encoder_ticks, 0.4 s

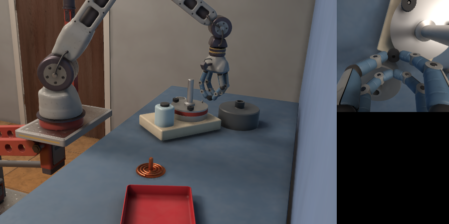R joints -23 28 97 0 55 -138, 827 223 132, -1 0 -100, -95 33 1, 18, tips 18 -15 147, 18 19 146, -18 6 143, -18 -6 143. Torso joints 311. Camera 1111 -1124 551, -30 89 -34, 94 34 4
1784,2366,3155,2052,2676,478,18,18,-15,147,18,19,146,-18,6,143,-18,-6,143,311

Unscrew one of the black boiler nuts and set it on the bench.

1859,2430,3080,2051,2685,796,2,18,-2,142,18,1,139,-18,0,140,-18,1,140,311
